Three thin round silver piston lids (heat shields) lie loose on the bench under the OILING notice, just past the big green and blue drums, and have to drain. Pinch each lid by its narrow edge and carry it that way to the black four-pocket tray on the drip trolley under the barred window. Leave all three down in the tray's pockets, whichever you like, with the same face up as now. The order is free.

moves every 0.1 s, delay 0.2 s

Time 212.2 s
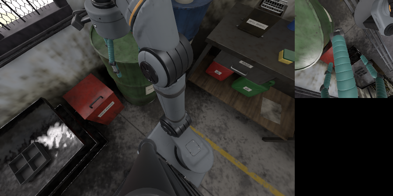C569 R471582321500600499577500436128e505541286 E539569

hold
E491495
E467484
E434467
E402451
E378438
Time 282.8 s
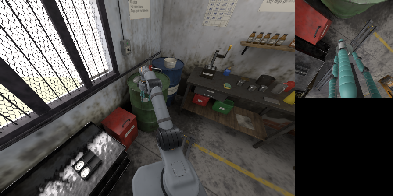C542 R490665426500600500570500572064e510586373 E486542

B470537554
B475536551
B478534548
B480531545
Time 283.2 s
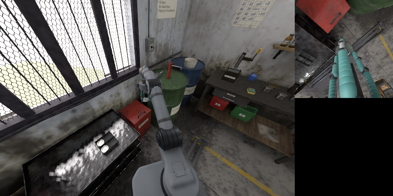C542 R490665426500600500570500572064e510586372 E486542

B484528542
R501500500500500501500 B487526539
R500501501 B489523535
B491520531
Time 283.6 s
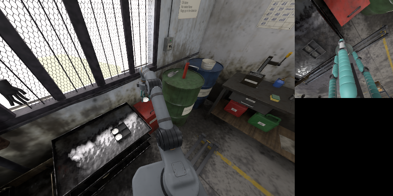C542 R490665426500600500570500572064e506586370 E486542

B493518527
B494516523
B495513520
B497510516
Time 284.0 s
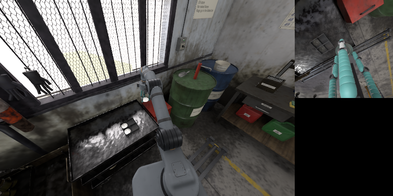C542 R490665426500600500570500572064e508586370 E486542

B498507512
B498504507
B499502503
hold
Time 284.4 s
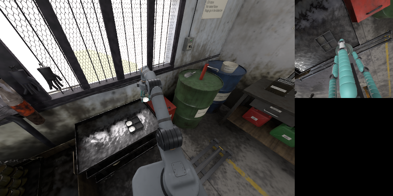C542 R490665426500600500570500572064e506586369 E486542

hold
hold
hold
R496508495500500501500
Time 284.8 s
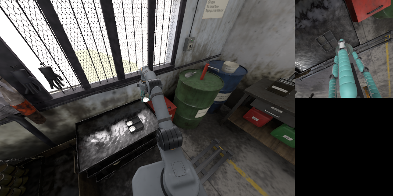C542 R490665426499600500570500572064e506586369 E486542

R492519489501500502500
R487529483501500504500
R483536478501500506500
R482541476502500507500
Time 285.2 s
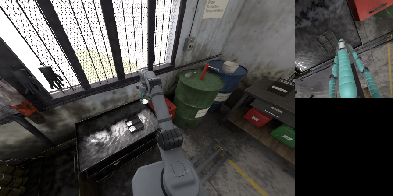C542 R488671423497600501570501572064e506583368 E486542

R482542476503500508500
R482544477502500509500
R483545479502500509500
R485547481502500509500
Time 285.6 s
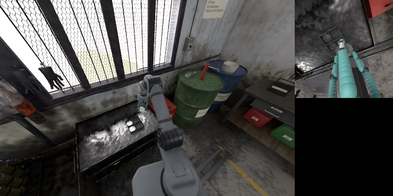C542 R480689413487599504569507572064e504579365 E486542

R488548484502500509500
R491549488502500508500
R493548491502500506500
R496542494
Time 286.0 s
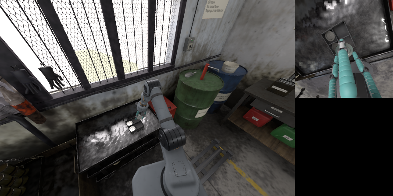C542 R474710405474596506568514572064e504587369 E486542

R497533498501499502500
R498520500
R499511500
hold
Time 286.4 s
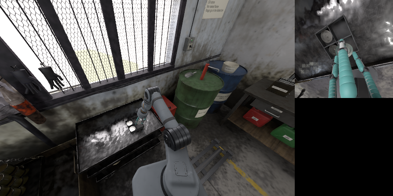C542 R472727402470595507568516572064e505602372 E486542

hold
hold
hold
R500509501
R500518502500501500500
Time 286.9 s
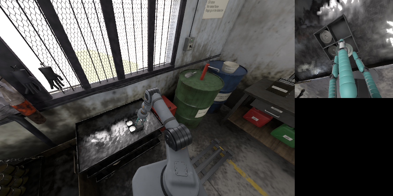C542 R472728402470595508567515572064e505605372 E486542

R499519502
R499515501
R500512500
R500509500
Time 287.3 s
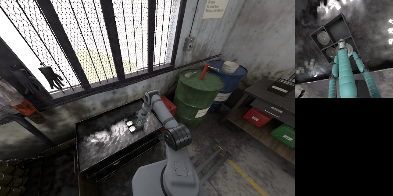C542 R472733402470595507568516572064e505611373 E486542

hold
hold
hold
hold
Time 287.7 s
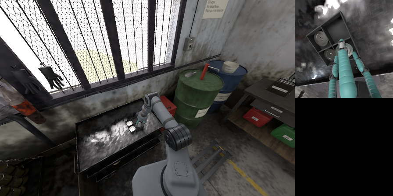C542 R472738402470595508568516572064e505615373 E486542

R500500500500500500510
R500500500500500500505
hold
hold
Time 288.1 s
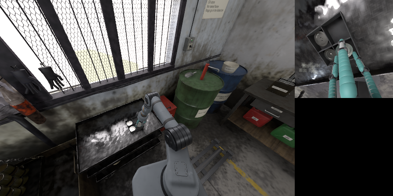C542 R472738403470595508568515572065e505614373 E486542

R500499500
R500492500
R501482500
R501469500500500499500
R502459500499500497500
